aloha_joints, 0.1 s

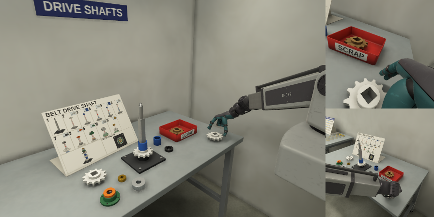R joints 29 68 107 46 -53 -50, 629 -166 48, -3 36 -93, 100 7 0, 93, tips 15 -10 122, 24 103 119, 6 105 123, -9 31 78, -18 32 70. Torso joints 693. Base. Camera -82 680 560, 79 -51 -33, -55 -84 -1
[0.502, 1.180, 0.107, 0.798, -0.925, -0.864, 1.00, 0.015, -0.010, 0.122, 0.024, 0.103, 0.119, 0.006, 0.105, 0.123, -0.009, 0.031, 0.078, -0.018, 0.032, 0.070, 0.693, 0.000, 0.000, 0.000]

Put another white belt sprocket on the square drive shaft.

[0.501, 1.153, 0.114, 0.812, -0.905, -0.888, 1.00, 0.015, -0.009, 0.122, 0.024, 0.104, 0.120, 0.006, 0.105, 0.123, -0.009, 0.031, 0.077, -0.018, 0.033, 0.071, 0.693, 0.000, 0.000, 0.000]
